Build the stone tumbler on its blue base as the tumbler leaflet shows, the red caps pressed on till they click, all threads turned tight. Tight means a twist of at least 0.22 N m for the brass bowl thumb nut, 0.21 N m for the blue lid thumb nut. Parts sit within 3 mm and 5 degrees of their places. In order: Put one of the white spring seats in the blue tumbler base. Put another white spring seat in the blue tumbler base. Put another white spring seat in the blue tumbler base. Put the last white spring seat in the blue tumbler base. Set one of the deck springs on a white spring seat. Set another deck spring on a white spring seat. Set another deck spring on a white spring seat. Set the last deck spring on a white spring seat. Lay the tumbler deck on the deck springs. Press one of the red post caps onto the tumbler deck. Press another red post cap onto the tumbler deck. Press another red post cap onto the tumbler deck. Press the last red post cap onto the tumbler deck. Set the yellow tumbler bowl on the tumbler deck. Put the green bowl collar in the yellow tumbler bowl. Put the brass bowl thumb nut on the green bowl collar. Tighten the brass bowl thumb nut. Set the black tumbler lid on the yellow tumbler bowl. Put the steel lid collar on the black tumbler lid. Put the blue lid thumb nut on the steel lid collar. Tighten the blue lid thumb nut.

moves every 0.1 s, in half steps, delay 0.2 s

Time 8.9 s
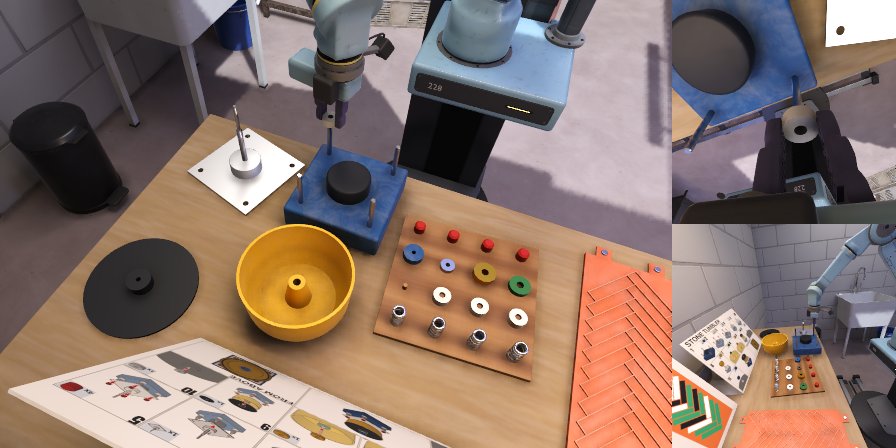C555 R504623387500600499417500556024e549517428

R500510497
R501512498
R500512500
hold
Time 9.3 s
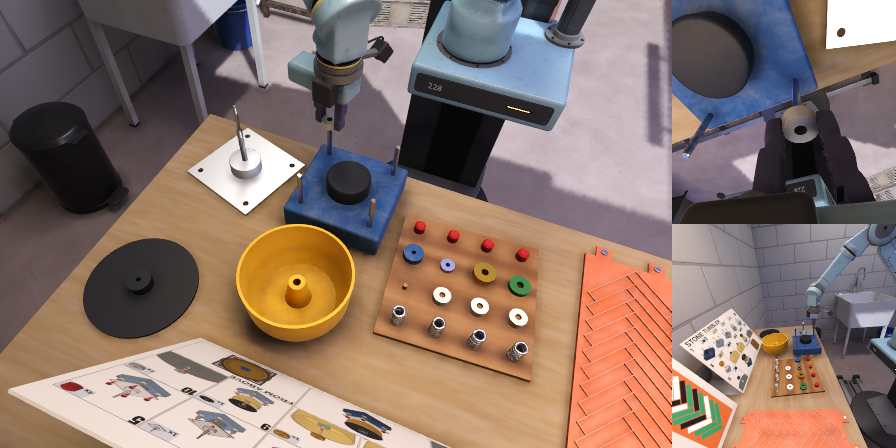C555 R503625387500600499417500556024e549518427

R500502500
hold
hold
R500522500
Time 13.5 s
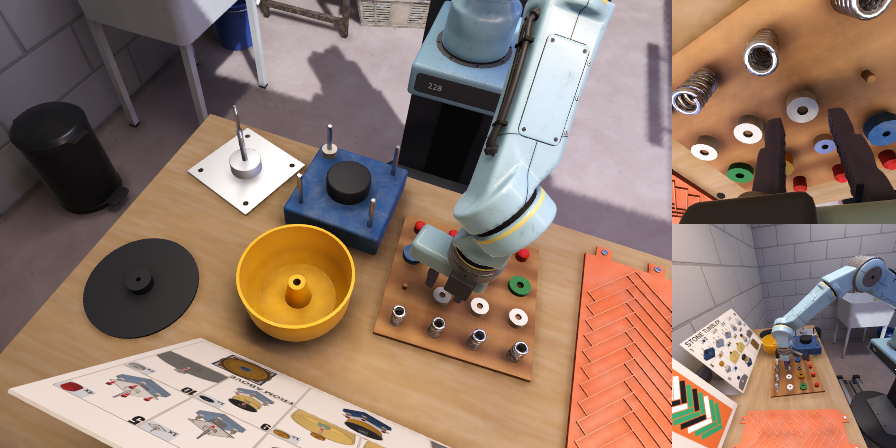C555 R545646323500600500417500556032e569551388

R496520502
R498512503
hold
hold
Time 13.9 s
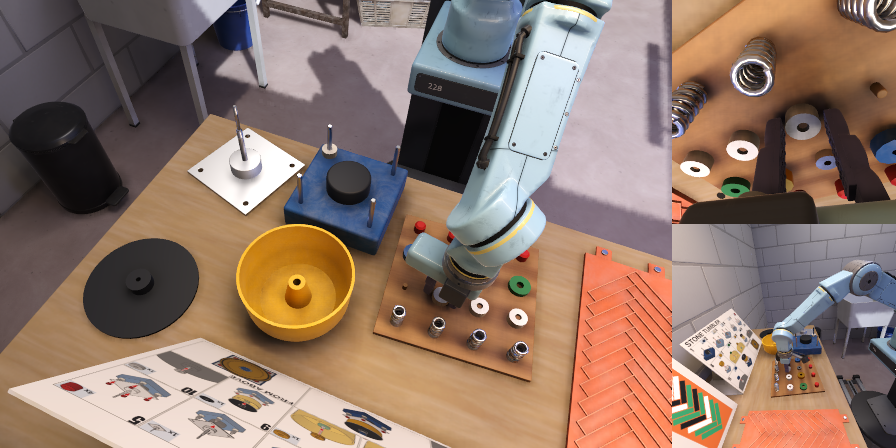C555 R545651323501600500417500556029e568554387

R500500500500500500471
hold
hold
hold
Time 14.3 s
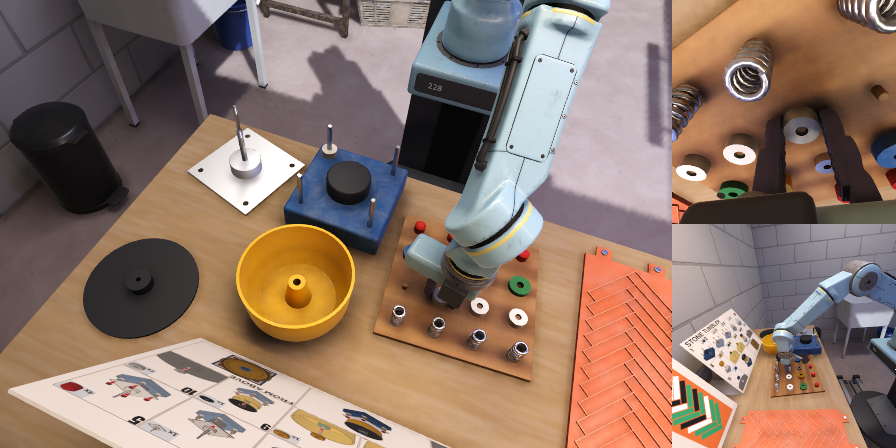C555 R545651323501600500417500556024e568554387

hold
hold
R500480500
R497460500
R490438507
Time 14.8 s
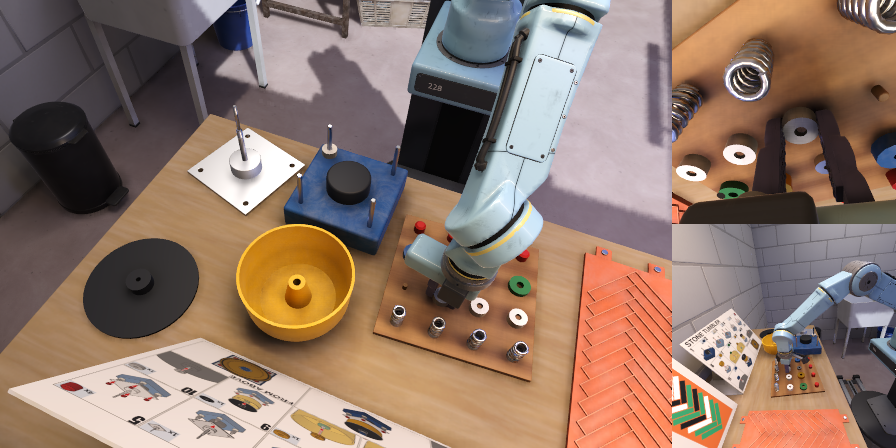C555 R545651323501600500417500556024e568554387

R478426516
R458422531
R441428543
R426438554
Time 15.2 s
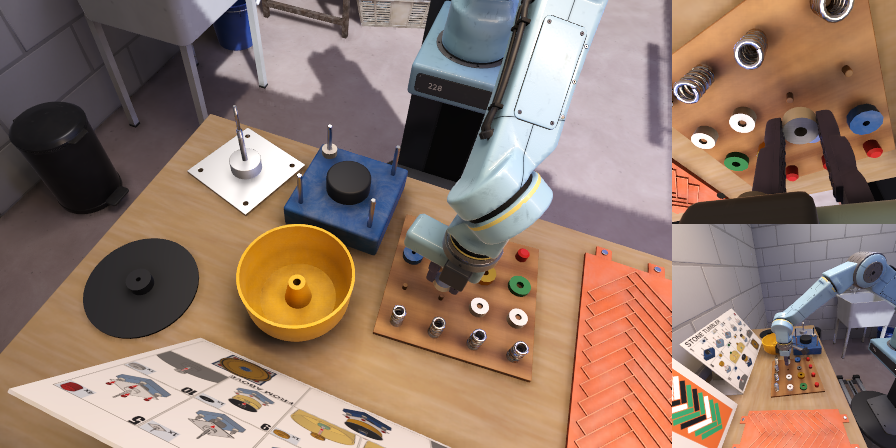C555 R542639325500600500417500556024e568547391

R418452560
R410464564
R405472568
R406482569
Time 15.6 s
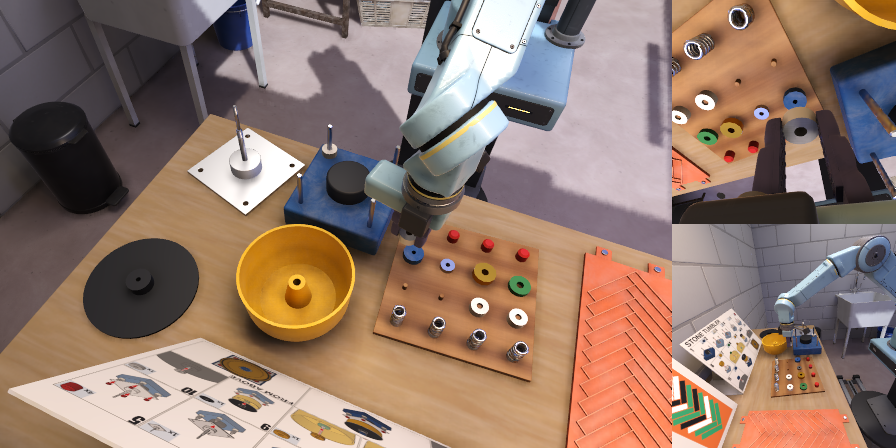C555 R527625335501600500417500556024e560537400

R406488569
R409496566
R416504559
R441512543
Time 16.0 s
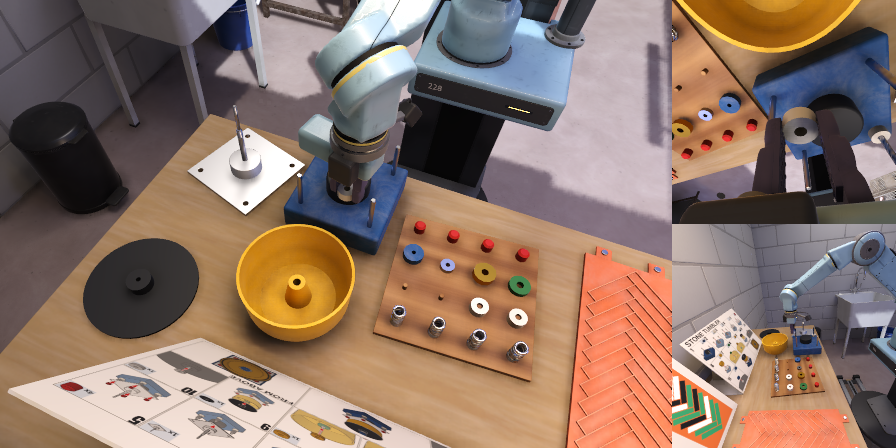C555 R506621350501600500417501556024e550532408

R465516526
R484510511
hold
hold
